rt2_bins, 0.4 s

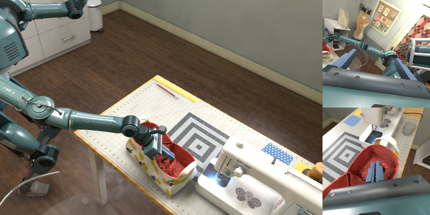R 761 -486 911, 74 -20 -64, -15 -98 13, 2. L 386 81 1308, -28 -95 -13, -93 24 27, 110. Camera 576 -1011 1708, 16 70 -70, 99 -12 10

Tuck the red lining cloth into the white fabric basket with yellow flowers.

0 125 132 98 121 132 139 255 128 128 128 128 128 128 0
